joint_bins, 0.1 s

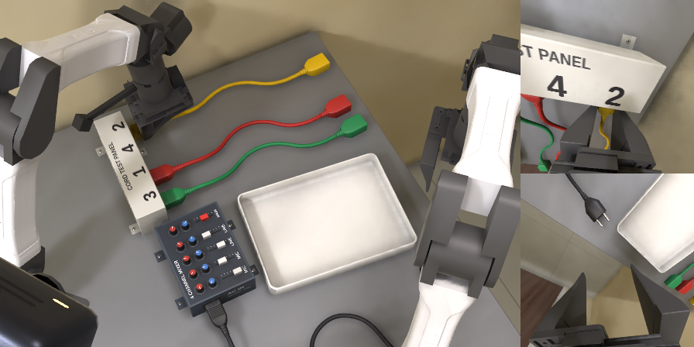R joints 1 26 73 81 89 -1, 400 -292 118, -1 2 -100, -3 100 2, 75. L joints 12 25 95 57 88 -32, 404 243 28, 5 -5 -100, 70 71 0, 25. Camera -198 -225 1120, 46 19 -87, 33 -94 -3

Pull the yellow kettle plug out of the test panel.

128 128 128 128 128 128 255 128 128 128 128 128 128 50
